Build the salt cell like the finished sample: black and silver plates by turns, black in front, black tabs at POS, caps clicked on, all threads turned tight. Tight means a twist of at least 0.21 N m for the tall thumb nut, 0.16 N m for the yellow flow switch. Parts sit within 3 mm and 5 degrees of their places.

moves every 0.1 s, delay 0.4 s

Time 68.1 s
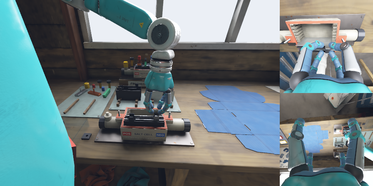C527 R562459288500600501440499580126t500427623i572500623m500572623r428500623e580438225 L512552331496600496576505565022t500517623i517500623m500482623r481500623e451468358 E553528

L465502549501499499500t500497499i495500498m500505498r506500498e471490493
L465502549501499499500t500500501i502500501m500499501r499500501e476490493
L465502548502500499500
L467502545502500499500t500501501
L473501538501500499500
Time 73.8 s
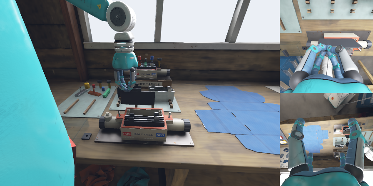C527 R562459288500600501440499580126t500427623i572500623m500572623r428500623e580438225 L489543344501600500574499567000t500506623i506500622m500493622r493500623e424457353 E553528

L500504498
L500501499
hold
hold
hold
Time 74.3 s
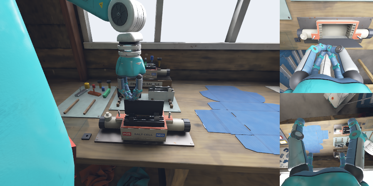C527 R562459288500600501440499580126t500427623i572500623m500572623r428500623e580438225 L493544331501600499574499567000t500506623i506500622m500493622r493500623e431461355 E553528

L499500500500500499500
L499502500
L499504499
L500505499i466501469r534501469
L500505499
L500505500
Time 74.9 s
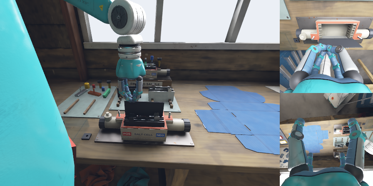C527 R562459288500600501440499580126t500427623i572500623m500572623r428500623e580438225 L494546331502600499574499567000t500506623i506500622m500493622r493500623e431461355 E553528

L499508500
L499512499
L500516499
L501517500
L500513500
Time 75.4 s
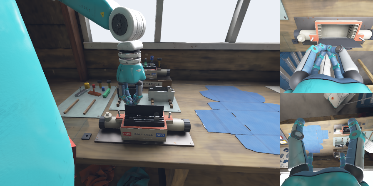C527 R562459288500600501440499580126t500427623i572500623m500572623r428500623e580438225 L494549331502600499574499567000t500506623i506500623m500493622r493500623e432463356 E553528

L500508500t500480486i473501478m500527479r528501478
L500503500t500493496i489500494m500510494r511500494
L500500501t500501500i501500500m500499500r499500500
Lt500502500i502500500m500498500r498500500
L500499501t500503499i503500499m500497499r497500499
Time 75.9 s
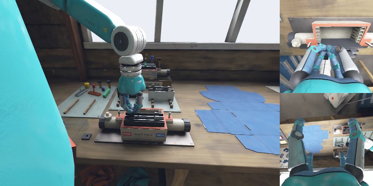C527 R562459288500600501440499580126t500427623i572500623m500572623r428500623e580438225 L494558331502600499574499567000t500506623i506500623m500493622r493500623e435469357 E553528

Lt500503499i504500499m500497499r497500499
Lt500509500i509500500m500491500r491500499
L499499500m500490501r491500500
Lr494500501
Lm500498501r498500501
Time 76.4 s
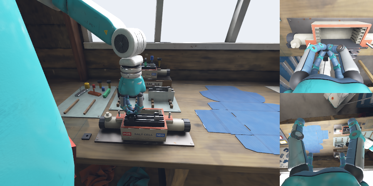C527 R562459288500600501440499580126t500427623i572500623m500572623r428500623e580438225 L494558332502600499574499567008t500510622i510500622m500489622r489500623e435469357 E553528

hold
L499493499m500501500
L500486500m500501500e498491499
L504483504e501489499
L510484511
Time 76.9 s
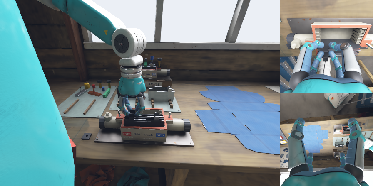C527 R562459288500600501440499580126t500427623i572500623m500572623r428500623e580438225 L494558332502600499574499567023t500518623i518500623m500481623r482500623e435469357 E553528

L520490523
L531497534t500499500i499500500m500502500r502500500
L537501541t500497499i496500499m500504499r505500498
L540502543501500501500t500499500i500500501m500501500r502500500
L540501544t500498499i497500498m500504498r505500498e536510503
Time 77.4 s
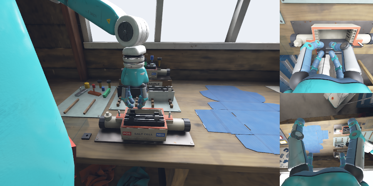C527 R562459288500600501440499580126t500427623i572500623m500572623r428500623e580438225 L499551337502600499574499567023t500518623i518500623m500482623r482500623e436465357 E553528

L540501544t500500501i500500501m500499501r499500501e538508501
Re501498499 L539501543m500499501
L537501541501500500500i501500501
L532500536r499500500
L525502528
